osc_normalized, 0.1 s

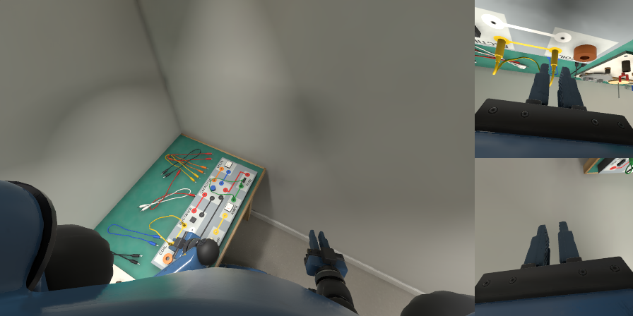R 284 -216 255, 87 0 -49, 0 100 0, 18. L 210 276 93, 11 71 -70, -98 20 5, 18. Base. Camera 102 11 900, 57 9 -82, 16 -99 0

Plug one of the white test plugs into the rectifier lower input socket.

[0.000, 0.000, 0.000, 0.000, 0.000, 0.000, 0.61, -0.002, -0.015, 0.009, -0.040, 0.071, -0.091, 0.61, 0.000, 0.000, 0.000]
